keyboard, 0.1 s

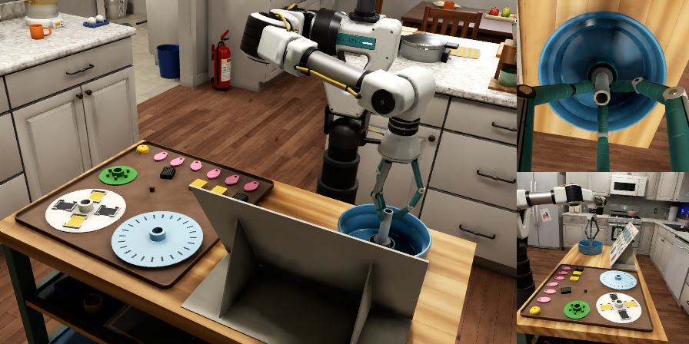R 318 609 896, 3 100 -1, 72 -1 69, 27, tips 0 -21 198, 16 10 198, -18 10 199. Base. Camera 728, 3 50 87, 100 -5 0

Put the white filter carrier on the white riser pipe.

> z7 thumb 0 -1 0 middle -1 0 0
